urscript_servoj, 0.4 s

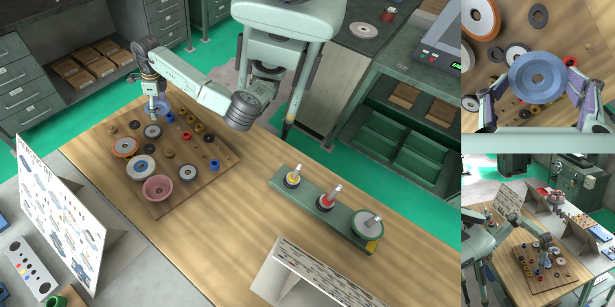R joints -6 113 73 106 67 98 -35, 507 -353 125, 7 -2 -100, -94 -35 -6, 98. Torso joints 583. Base. Camera 1059 138 835, -54 -17 -82, -37 93 5
servoj([-0.1072, 1.9776, 1.2799, 1.8541, 1.1663, 1.7115, -0.6148])
rq_move(47)
set_torso([0.583])
set_base([0.000, 0.000, 0.0000])

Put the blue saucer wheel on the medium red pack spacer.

servoj([-0.3871, 1.9274, 1.1226, 2.0261, 1.0968, 1.7843, -0.4522])
rq_move(72)
